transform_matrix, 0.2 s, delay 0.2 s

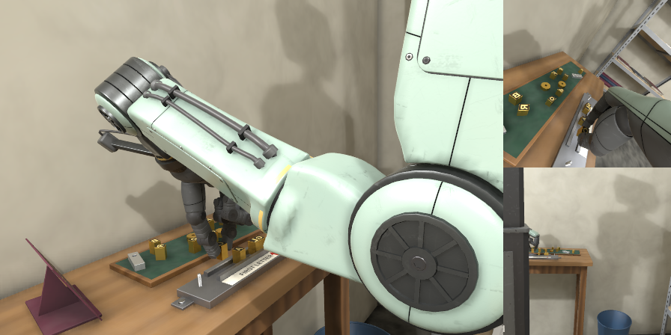R 420 -245 61, -1 -3 -100, -32 -95 3, 1, tips 20 41 148, 22 69 150, 8 54 76, -14 52 68. Base. Camera 153 254 285, 38 -91 -19, -93 -37 -6
matrix: 0.948 -0.318 -0.015 0.420 -0.318 -0.947 -0.032 -0.245 -0.004 0.035 -0.999 0.061; gripper: 0.001; thumb: 0.020 0.041 0.148; index: 0.022 0.069 0.150; middle: 0.008 0.054 0.076; ring: -0.014 0.052 0.068
base: 0.000 0.000 0.000

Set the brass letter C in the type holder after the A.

matrix: 0.946 -0.324 -0.009 0.420 -0.324 -0.945 -0.039 -0.245 0.004 0.039 -0.999 0.041; gripper: 0.000; thumb: 0.021 0.052 0.145; index: 0.023 0.059 0.147; middle: 0.008 0.053 0.076; ring: -0.013 0.052 0.068
